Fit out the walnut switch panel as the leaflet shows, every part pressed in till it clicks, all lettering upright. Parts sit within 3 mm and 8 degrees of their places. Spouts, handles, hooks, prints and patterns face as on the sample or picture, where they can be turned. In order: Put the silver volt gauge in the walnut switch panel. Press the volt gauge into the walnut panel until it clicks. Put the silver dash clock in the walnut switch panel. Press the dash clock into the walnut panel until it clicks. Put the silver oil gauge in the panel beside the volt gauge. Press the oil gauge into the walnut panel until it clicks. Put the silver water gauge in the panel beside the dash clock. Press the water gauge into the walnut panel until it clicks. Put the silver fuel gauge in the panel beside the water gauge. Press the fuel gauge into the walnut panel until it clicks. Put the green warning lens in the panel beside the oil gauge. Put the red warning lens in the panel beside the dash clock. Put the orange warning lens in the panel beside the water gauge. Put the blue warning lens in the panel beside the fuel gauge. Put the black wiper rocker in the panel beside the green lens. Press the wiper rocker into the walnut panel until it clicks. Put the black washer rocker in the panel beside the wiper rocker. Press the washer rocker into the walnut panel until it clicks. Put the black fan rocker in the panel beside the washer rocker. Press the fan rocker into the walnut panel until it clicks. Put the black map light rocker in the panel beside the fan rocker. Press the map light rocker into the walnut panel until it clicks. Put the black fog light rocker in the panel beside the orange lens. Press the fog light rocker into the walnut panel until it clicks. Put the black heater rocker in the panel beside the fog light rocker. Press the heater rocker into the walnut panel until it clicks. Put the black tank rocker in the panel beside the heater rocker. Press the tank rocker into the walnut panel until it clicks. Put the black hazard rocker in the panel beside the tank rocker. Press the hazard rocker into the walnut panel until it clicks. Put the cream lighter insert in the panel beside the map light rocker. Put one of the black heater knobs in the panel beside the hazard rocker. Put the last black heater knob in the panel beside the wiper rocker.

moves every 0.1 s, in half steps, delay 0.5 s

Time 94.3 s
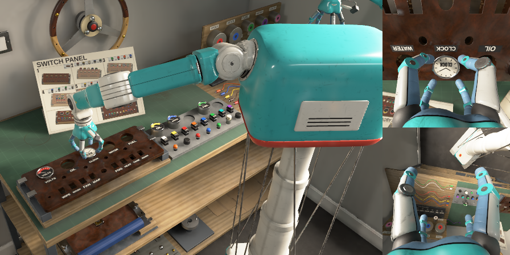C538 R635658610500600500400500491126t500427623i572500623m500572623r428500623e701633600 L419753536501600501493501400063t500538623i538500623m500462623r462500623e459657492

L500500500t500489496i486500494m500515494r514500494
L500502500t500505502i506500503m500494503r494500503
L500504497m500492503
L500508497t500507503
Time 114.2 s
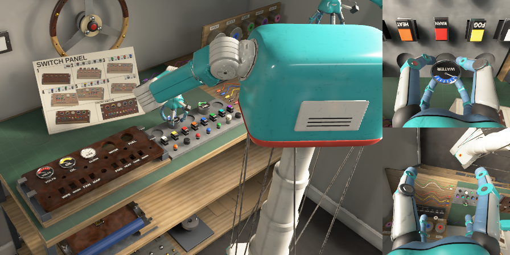C538 R635658610500600500400500491126t500427623i572500623m500572623r428500623e701633600 L497764603500600500493500400054t500534623i535500623m500466623r467500624e478690535

L499476499
L499460496
L492444491
L474432475
L454432458
L439448445
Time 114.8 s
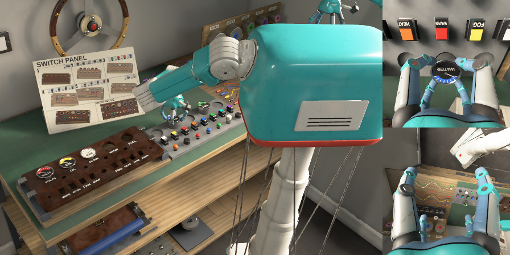C538 R635658611500600500400500491126t500427623i572500623m500572623r428500623e701633600 L497763603500600500493500400052t500532623i533500622m500467623r468500623e478690535

L430464437e455446438
L425476433
L425484433
L425488433
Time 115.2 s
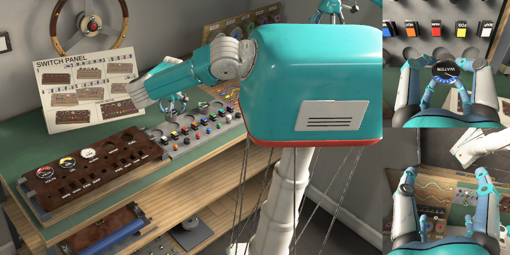C538 R635658611500600500400500491126t500427623i572500623m500572623r428500623e701633600 L493751599500600500493500400052t500532623i533500622m500467623r468500623e472685532

L424492434500500503500
L423496433
L424498431
L425496433
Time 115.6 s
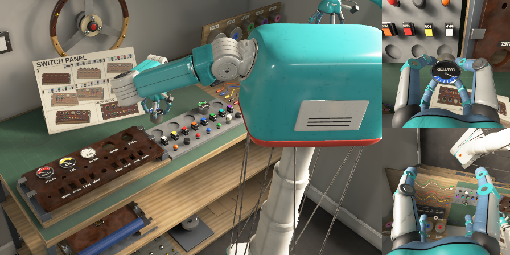C538 R635658610500600500400500491126t500427623i572500623m500572623r428500623e701633600 L477744586500600500493500400052t500532623i533500622m500467623r468500623e463673518

L423496433
L424498434
L425502436
L439510447
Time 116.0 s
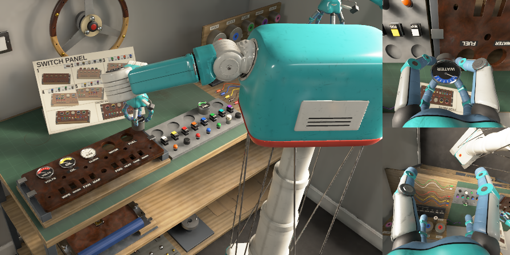C538 R635658610500600500400500491126t500427623i572500623m500572623r428500623e701633600 L460743571499600501493501400052t500532623i533500622m500467623r468500623e458662505

L457516463
L478514480
L493506493
L501500499
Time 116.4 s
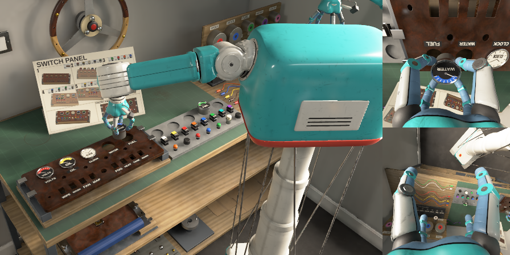C538 R635658610500600500400500491126t500427623i572500623m500572623r428500623e701633600 L443743556499600501493501400052t500532623i533500622m500467623r468500623e457653496

hold
hold
hold
L501502499
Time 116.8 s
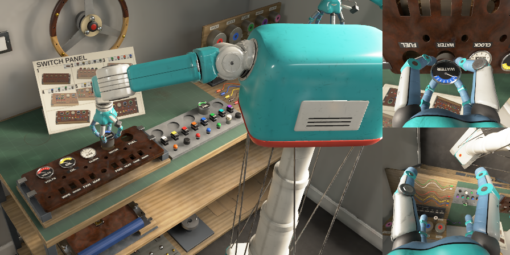C538 R634658610500600500400500491126t500427623i572500623m500572623r428500623e701633600 L435747550499600501493501400052t500532623i533500622m500467623r468500623e457652493

L503508500500498497500
L501508499m501526489
L499506499499500499500m501526489
L500508500i474501490m501526489
L500508500i474501490m501526490
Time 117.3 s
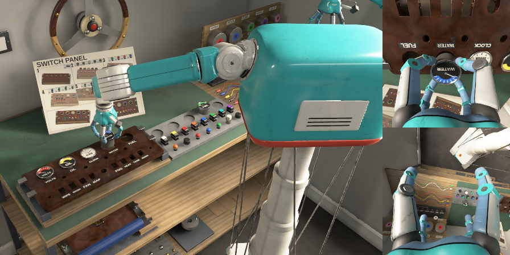C538 R635658610500600500400500491126t500427623i572500623m500572623r428500623e701633600 L435747550499600501493500400052t500532623i533500622m500467623r468500623e457653493

Li474501490m501526490
L501498499i474501490m501526490r526501489
Li474501490m501526490r526501489
Li474501490m502526490r526501489
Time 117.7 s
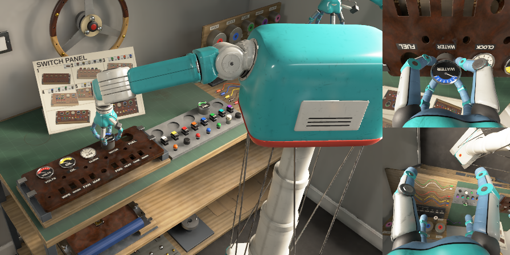C538 R635658610500600500400500491126t500427623i572500623m500572623r428500623e701633600 L435749550500600500493500400052t500532623i533500622m500467623r468500623e458655493

L500500500i474501490m502526490r526501489
L500514500i474501490m502526490r526501489
L501526499i474501490m502526490r526501489
L501526499i474501490m502526490r526501489
L500516500i474501490m502526490r526501489
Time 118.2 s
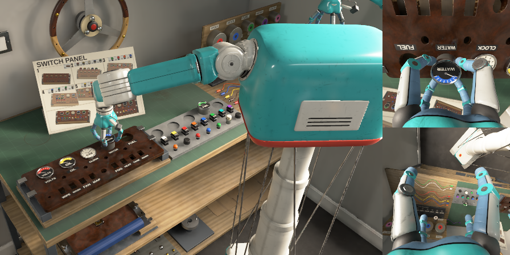C538 R635658610500600500400500491126t500427623i572500623m500572623r428500623e701633600 L436751550500600500493500400052t500532623i533500622m500467623r468500623e458656494

L500506500i474501490m502526490r526501489
Li474501490m502526490r526501489
Li474501490m502526490r526501489
Li474501490m502526490r526501489
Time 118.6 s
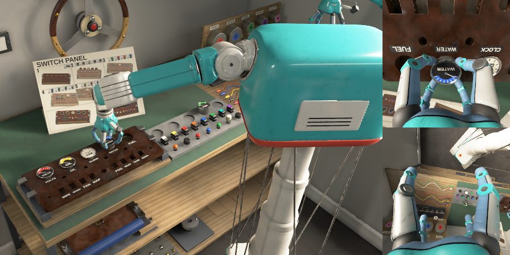C538 R634658610500600500400500491126t500427623i572500623m500572623r428500623e701633600 L436755550500600500493500400052t500532623i533500622m500467623r468500623e459659494

Lt500486495i480501493m502520493r520501493
Lt500495499i493500499m501507499r507500499
Lt500501500i501500500m500499500r499500500
Lt500502500i502500500m500498500r498500500
L499494499t500503500i503500500m500497500r497500500
L500486497t500503500i503500500m500497500
L501480499r498500500
L501484499i501500500r497500500
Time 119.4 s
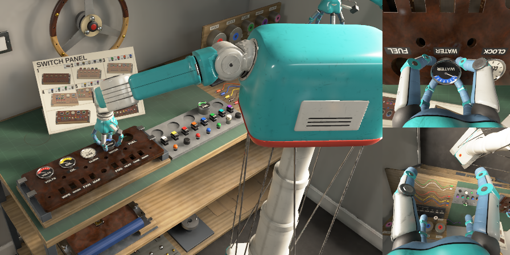C538 R635658610500600500400500491126t500427623i572500623m500572623r428500623e701633600 L436757550500600500493500400053t500533623i534500623m500466623r467500623e459662495

L499490499t500501500
L499494499t500501500
hold
L501498499
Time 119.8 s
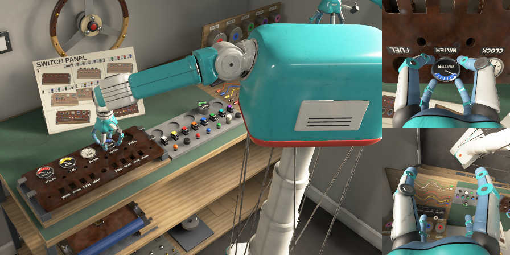C538 R635658610500600500400500491126t500427623i572500623m500572623r428500623e701633600 L436755550500600500493500400060t500536623i537500623m500463623r465500623e459661495

hold
Lt500496500i496500500m500504500r504500500
Lt500488500i488500500m500512500r512500500
L500498500m500512500r512500500
Lt500497499i495500499m500506499r506500499
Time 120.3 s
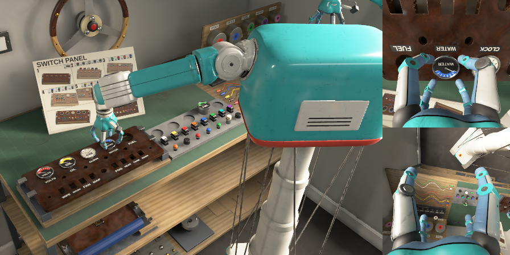C538 R635658610500600500400500491126t500427623i572500623m500572623r428500623e701633600 L435753550500600500493500400062t500538623i538500623m500462623r462500623e459659494

Lt500489496i483500494m500517494r517500494
Lt500498500i497500499m500504499r504500499
Lt500490497i486500495m500514495r514500495
Lt500502502i505500503m500495503r495500503
Lt500496499i495500499m500505499r505500499
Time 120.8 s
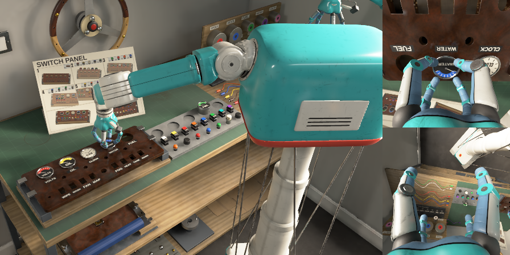C538 R635658610500600500400500491126t500427623i572500623m500572623r428500623e701633600 L435753550500600500493500400042t500527623i528500623m500472623r472500623e459659494

Lt500505502i507500503m500492503r492500503
hold
L500500500
Li503500501
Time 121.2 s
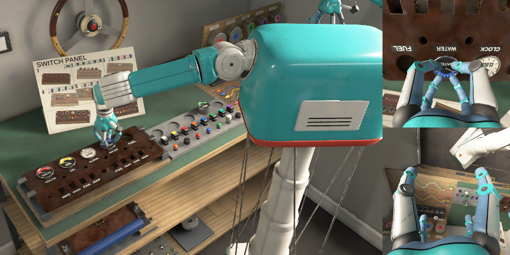C538 R635658610500600500400500491126t500427623i572500623m500572623r428500623e701633600 L435753550500600500493500400024t500520621i517500619m500483620r483500620e459659494

L501500499
L500500497
L500504497
L500508500
L500514500
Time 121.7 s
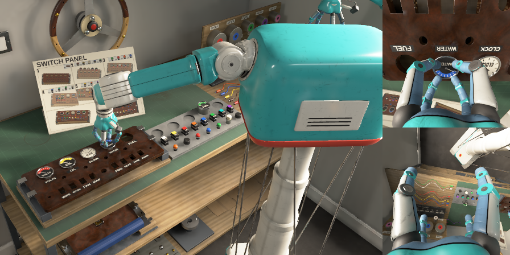C538 R635658610500600500400500491126t500427623i572500623m500572623r428500623e701633600 L435754550500600500493500400035t500525623i523500622m500477623r476500623e459659494

L500520500
L500528500t500499500i499500500m500501500r501500500
L500534500t500494498i491500497m500509497r509500497
Lt500487495i482500493m500518493r518500493
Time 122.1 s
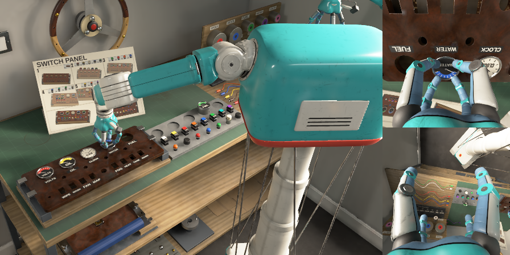C538 R635658610500600500400500491126t500427623i572500623m500572623r428500623e701633600 L436754550500600500493500400036t500525623i524500623m500476623r475500623e459660494

Lt500479491i473500486m500527486r527500486
Lt500479490i476500485m500525485r524500485
Lt500505505i516500507m500484507r484500507
L503514509t500516509
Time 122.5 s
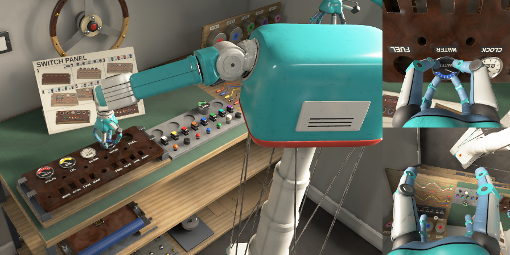C538 R635658610499600500400499491126t500427623i572500623m500572623r428500623e701633600 L435755550500600500493500400036t500525622i524500622m500476622r476500622e459661495

L503508506t500520511
Lt500520509i516500507m500483507r484500507
L500516494t500520508i515500506m500484506r485500506
Lt500521507i515500505m500484505r485500505
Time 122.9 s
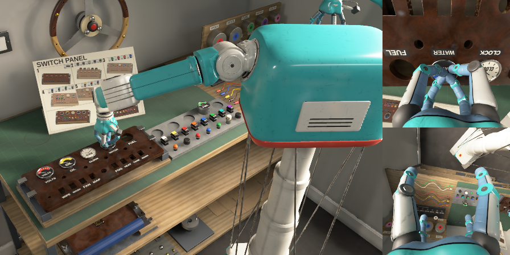C538 R635658610499600500400499491126t500427623i572500623m500572623r428500623e701633600 L435757549500600498493498400004t500510614i505500614m500493615r495500614e459662496

Lt500521506i514500504m500485504r485500504
Lt500521505i513500504m500487504
L496502498500500500500t500521505i512500503m500490503r488500503
Lt500521504i512500503m500503499r488500503
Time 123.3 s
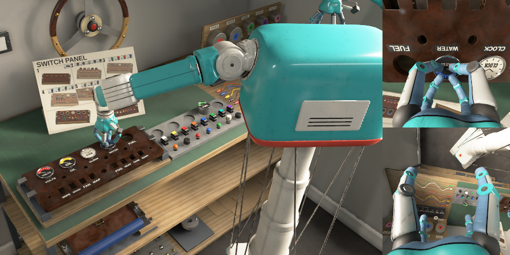C538 R635658610499600500400499491126t500427623i572500623m500572623r428500623e701633600 L435755551500600500493500400021t500517620i517500620m500483620r483500620e459662495

Lt500515502i507500501m500508498r496500501
Lt500509501i499500500r506500499
Lt500505501i497500500r508500498
L507500499t500507498i507500499m500493499r497500498
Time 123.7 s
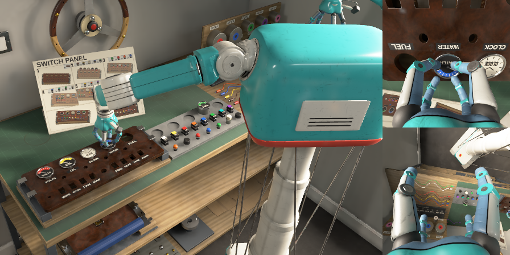C538 R635658610499600500400499491126t500427623i572500623m500572623r428500623e701633600 L435755551500600500493500400039t500521622i523500622m500469625r477500622e459661496

L521490510t500511497i514500499m500486500r489500499
L542482532t500504498i515500499m500487500
L562484551t500497499i505500500
L573490560t500493499i499500500
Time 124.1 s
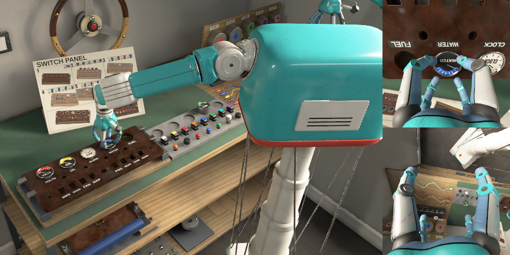C538 R635658611499600500400499491126t500427623i572500623m500572623r428500623e701633600 L435754552499600500493500400052t500538626i531500624m500473624r468500625e459661496

L576496563
L579498566
L579498563t500499500
L579498563t500499500
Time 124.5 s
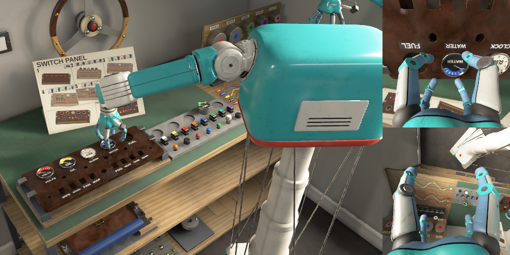C538 R634658610500600500400500491126t500427623i572500623m500572623r428500623e701633600 L441752557499600500493500400071t500546624i543500623m500462624r462500623e458661498

L577498564
L577498564
L579500563
L578502562
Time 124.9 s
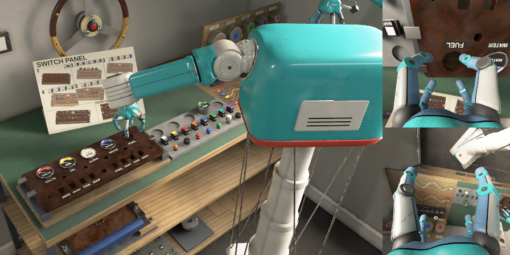C538 R634658610500600500400500491126t500427623i572500623m500572623r428500623e701633600 L456752569499600500493500400067t500541623i541500624m500460623r461500623e459666504

L576504563
L576504563
L577504564
L577502564
